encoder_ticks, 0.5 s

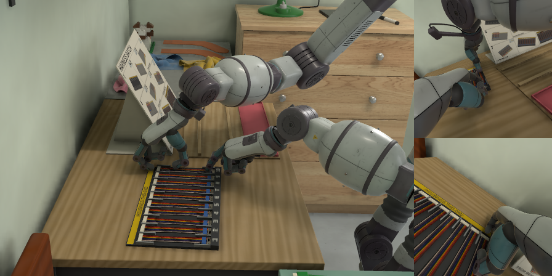R joints 43 20 -48 91 13 -75 46, 694 -29 6, -10 0 -99, 99 1 -10, 29, tips 24 24 133, 25 92 135, 9 54 92. L joints 7 18 -31 118 -1 -61 41, 496 3 7, 8 -27 -96, -100 4 -9, 0, tips 44 -96 117, 40 -136 150, 7 -50 81. Torso joints 543. Base. Camera 594 1237 697, -1 -91 -42, -100 0 3
2534,2275,1506,3082,2200,1195,2567,29,24,24,133,25,92,135,9,54,92,2128,2254,1694,3395,2041,1356,2516,0,44,-96,117,40,-136,150,7,-50,81,543,0,0,2048

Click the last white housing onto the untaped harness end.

2557,2285,1513,3176,2194,1118,2582,41,21,16,148,21,101,149,9,54,92,2173,2255,1694,3424,2086,1230,2507,0,44,-96,117,33,-104,156,7,-50,80,542,0,0,2048
